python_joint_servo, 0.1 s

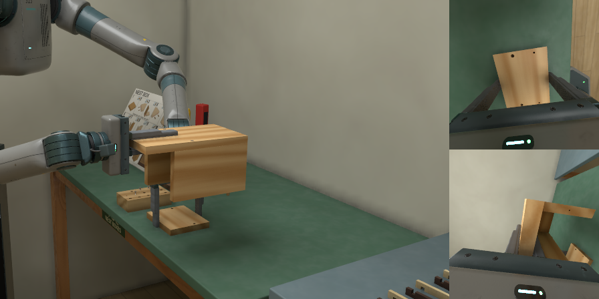R joints -6 25 19 108 100 -51 25, 589 -336 307, 78 63 -1, -1 0 -100, 18. L joints 68 -5 -113 63 77 -61 23, 567 -103 14, 0 0 -100, -79 -61 0, 128. Torso joints 880. Base. Camera 812 -1563 599, -8 97 -25, 100 9 3
right.servo_j([-0.099, 0.437, 0.333, 1.893, 1.751, -0.890, 0.438])
right.gripper.move(0.018)
left.servo_j([1.181, -0.080, -1.980, 1.104, 1.350, -1.072, 0.408])
left.gripper.move(0.128)
torso.move(0.880)
base.move(0.000, 0.000, 0.000)

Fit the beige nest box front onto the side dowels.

right.servo_j([-0.098, 0.422, 0.341, 1.887, 1.774, -0.893, 0.409])
right.gripper.move(0.000)
left.servo_j([1.229, -0.056, -1.966, 1.188, 1.359, -1.105, 0.467])
